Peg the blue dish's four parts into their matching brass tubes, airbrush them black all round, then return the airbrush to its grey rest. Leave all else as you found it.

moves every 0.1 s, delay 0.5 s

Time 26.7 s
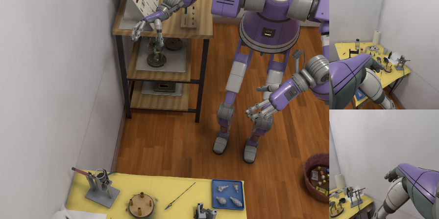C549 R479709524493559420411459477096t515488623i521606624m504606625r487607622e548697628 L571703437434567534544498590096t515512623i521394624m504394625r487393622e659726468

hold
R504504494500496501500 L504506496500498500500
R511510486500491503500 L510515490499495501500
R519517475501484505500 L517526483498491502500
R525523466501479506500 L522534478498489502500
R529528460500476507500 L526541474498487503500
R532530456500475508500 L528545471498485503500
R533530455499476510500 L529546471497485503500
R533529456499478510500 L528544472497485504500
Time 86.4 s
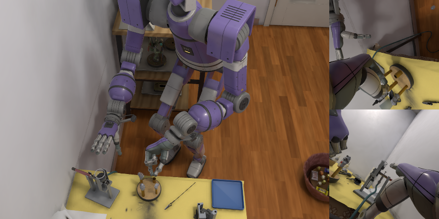C549 R439773427488560421491420441096t546470611i526642599m505653602r483645597e456751551 L485770406481543412584461463000t515463623i516444624m506457568r490459561e569752483

Lt500496499i500505499r500500499
Lt501491497i501510497m500500497r500500497
Lt501490496i502511496
Lt501495498i501506498m500500497r500500497
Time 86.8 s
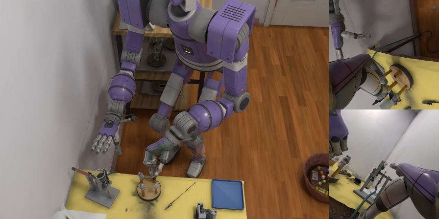C549 R439773427488560421491420441096t546470611i526642599m505653602r483645597e456751551 L485770406481543412584461463000t515461624i516445626m506456574r490460566e569752483

Lm500500497r500500497
Lt500496499i500504499m500500497
Lm500500497r500499498
hold
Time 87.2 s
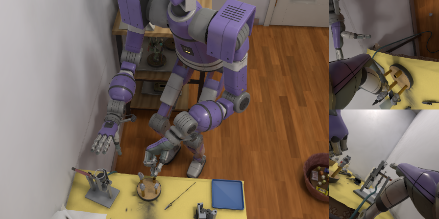C549 R439773427488560421491420441096t546470611i526642599m505653602r483645597e456751551 L485770406481543412584461463000t515458624i516448626m506456573r490459564e569752483

hold
hold
hold
hold
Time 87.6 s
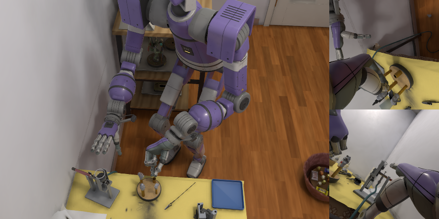C549 R439773427488560421491420441096t546470611i526642599m505653602r483645597e456751551 L485770406481543412584461463000t515459624i516448626m506456569r490459561e569752483

Lt501496498
Li501504499
hold
Li501503499
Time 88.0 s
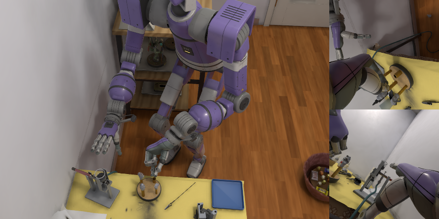C549 R439773427488560421491420441096t546470611i526642599m505653602r483645597e456751551 L485770406481543412584461463000t515459625i517448626m506456568r490459560e569752483

hold
hold
hold
Lt500496498i500501499m500500501
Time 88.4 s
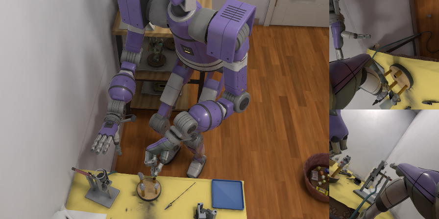C549 R439773427488560421491420441096t546470611i526642599m505653602r483645597e456751551 L485770406481543412584461463000t515460624i517448626m506456568r490459560e569752483

Lr500500501
hold
hold
R502502506506499500500
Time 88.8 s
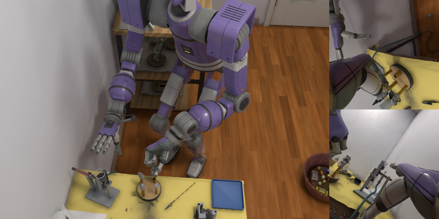C549 R439773427488560421491420441096t546470611i526642599m505653602r483645597e456751551 L485770406481543412584461463000t515460624i517450625m506456568r490459560e569752483

R504505512513499499500
R507508518520498499500 Lr500500499
R509510521524498498500 Lm500500499
R510512524528497498500
R510513526529497498500 Li501499500
R509513525529497498500
R509514525529497498500
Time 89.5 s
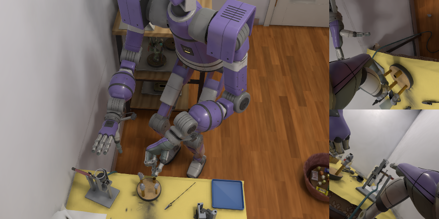C549 R440775429489567426491426434096t546470611i526642599m505653602r483645597e455751553 L485770405481543412584461463000t515462624i517451625m506456569r490459561e569752483

R510514525529496498500 Lt500496499
R510515525529496498500
R510514524528496497500
R508513522526496497500 Lt500496498
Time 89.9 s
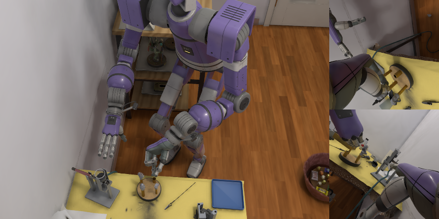C549 R444780440493589455493455411096t546470611i526642599m505653602r482645597e450749557 L485770406481543412584461463000t515462624i517451625m506456568r490459560e569752483

R507511518521497498500
R505508513515497498500
R503504507508499499500
hold
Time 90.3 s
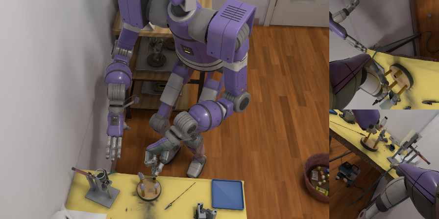C549 R448787452497600494497494400096t546470611i526642599m505653602r483645597e444748553 L485770406481543412584461463000t515462624i518451625m506456568r490459560e569752483

hold
hold
Rt499500500i500499500m500499501
Rt493503504i497491509m499482513r500491508
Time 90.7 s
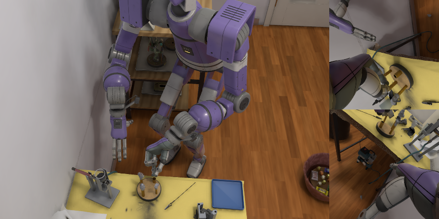C549 R451791460499597524502524403096t546470611i526642599m505653602r482645597e442747546 L485770405481543412584461463000t515462623i518451625m506456568r490459560e569752483

Rt486509508i492478518m499429521r502452523 Li500498500
Rt474514510i490470520m501398490r506409506 Li500498500
Rt479511506i493474514m502413462r507409467 Li500498500
Ri496485507m503457455r505442450
Rt492505501 Li500498500
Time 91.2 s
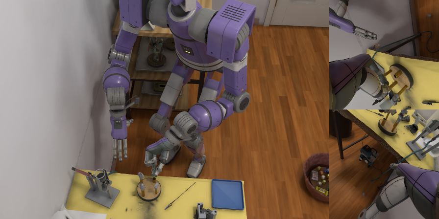C549 R451791461499597526502526403096t546469611i526642599m505653602r482645597e442747545 L485770406481543412584461463000t515462623i518451625m506456568r490459560e569752483

Rt495502501m500498493 Li500498500
Rt497501501m500500495r500500494 Li500498500
R500506498500502501500t499507502i500494502r500500496 L502495505i500498500
R499516495499507502500t500513502i500489502 L505487513501500501500i500498500
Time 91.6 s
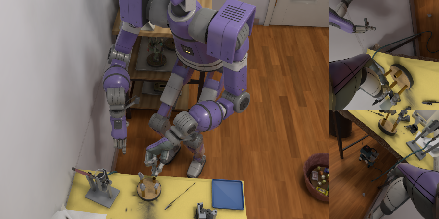C549 R451791461499597526502526403084t523483621i516611621m504553602r488558607e442747545 L485770406481543412584461463000t515462623i518451625m506456568r490459560e569752483

R499529492499513503500t499513501i500488501 L511484515505498506500i500498500
R499539490498519504500t500512500i500489500 L519489511510496513500i500498500
R498548487497522506500t500510499i500490499 L526496505514494519500i500498500
R498552486495524507500t500511500i500488500 L528499501515494521500i500498500e531490513
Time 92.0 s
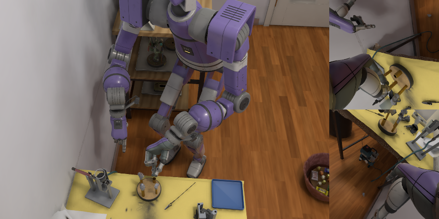C549 R451791461499597526502526403072t515488623i515606624m506543577r490540569e442747545 L485770406481543412584461463000t515462623i518451625m506456568r490459560e569752483

R498555486494525507500t500513500i500488500e525506484 L529501499517494522500i500498500
R499554486493525507500t500512500i500487500e514503479 L529502499517494521500i500498500
R497551486492523507500t500499500i500499500e516502474 L529502499518495520500i500498500
R498548487492521507500t500510499i501489499m500500498r500500499e525501470 L529501499519496520500i500498500
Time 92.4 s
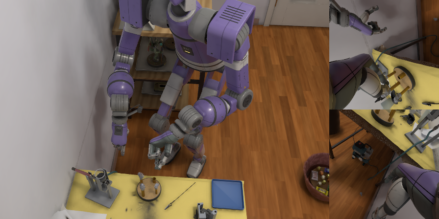C549 R450802458500597525485525404051t515502625i515592625m506544575r490540566e448750544 L490765411480547414588471463000t515462623i518451625m506456568r490459560e574751487

R499540490493518506500t500499500i500498500m501500500r501500500e524499470 L529502498519497520500t500497499i500498500
R500531492494514505500t500503500i500496500r501500500 L529502498520498520500i500498500
R500519495495509503500t500506499i500494499r500500499 L530502498521499520500i500498500
R501508498t501522495i502479494m500500497r499500497 L529502498521500520500i500498500
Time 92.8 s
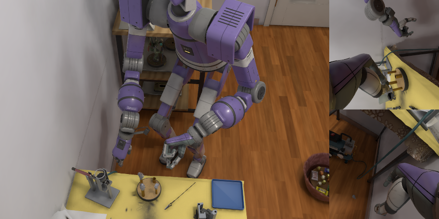C549 R450824452499598519452516414030t515516625i515578625m506544575r490540566e458752537 L501766411471559424595507468000t515462623i519451625m506456568r490459560e588746491

Rt500502500i500498500m499500500r499500500 L528502499520501519500i500498500
R499500500i499507501 L526502499519501517500t500496499i500498500
L522501498516501514500i500498500
L517501498513501511500i500498500
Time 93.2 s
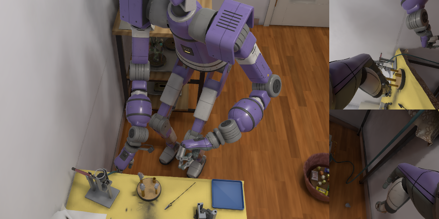C549 R449840448494599510430504428024t515519624i515573625m507543574r491540566e467752525 L513767411456567440589540479000t515462623i519451625m506456568r490459560e601739490

L510501499508501507500i500498500
Li500498500
Li500498500
L500500500i500498500
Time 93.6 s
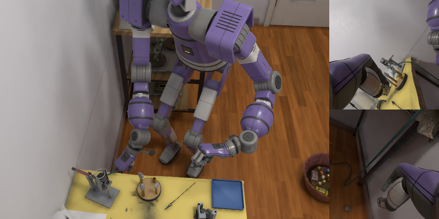C549 R449842447494599508428501431013t515526623i516566624m506543574r490540565e468752523 L524768412438567459575566494000t515462623i519451625m506456568r490459560e601739493

hold
hold
R499500501 B500500501
R499500502 B500500503
